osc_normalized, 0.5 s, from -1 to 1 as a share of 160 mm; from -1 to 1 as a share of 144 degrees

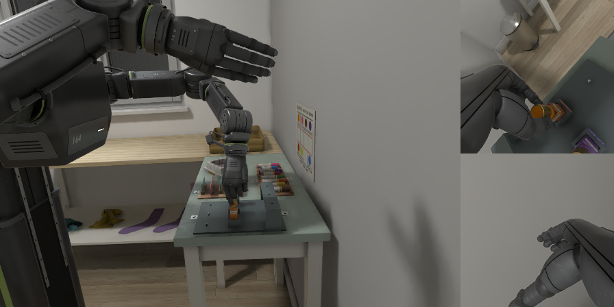R 522 -241 435, 72 66 -20, 60 -74 -29, 81, tips 13 -10 103, 18 89 104, 3 90 105, -11 90 102, -24 88 86. L 475 3 82, 4 30 -95, 14 94 30, 8, tips 13 -25 104, 13 -53 105, 5 -37 53, -9 -35 47, -18 -34 43. Base. Camera 508 -695 398, -4 96 -27, 100 3 -6

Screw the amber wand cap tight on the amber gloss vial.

[0.000, 0.000, 0.000, 0.000, 0.000, 0.000, -1.00, 0.000, 0.000, 0.000, 0.000, 0.000, 0.000, 0.000, 0.000, 0.000, 0.000, 0.000, 0.000, 0.000, 0.000, 0.000, -0.006, 0.007, -0.003, 0.000, 0.002, -0.439, 1.00, 0.000, 0.000, 0.000, 0.000, 0.000, 0.000, 0.000, 0.000, 0.000, 0.000, 0.000, 0.000, 0.000, 0.000, 0.000, 0.000, 0.000, 0.000]
